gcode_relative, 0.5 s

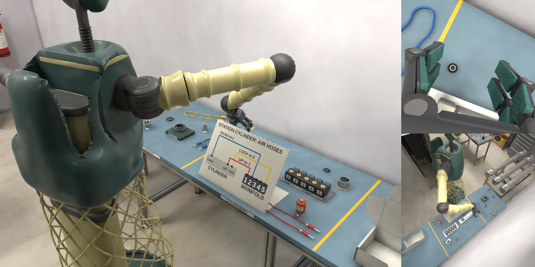R 765 -323 132, 58 -12 -81, -16 -99 3, 78. Base. Camera -861 -970 1099, 75 43 -50, 48 -88 -3

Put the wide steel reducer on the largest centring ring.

G91 G1 X-11.0 Y-122.6 Z0.2 A-0.1 B-0.8 C-10.6 S77.6
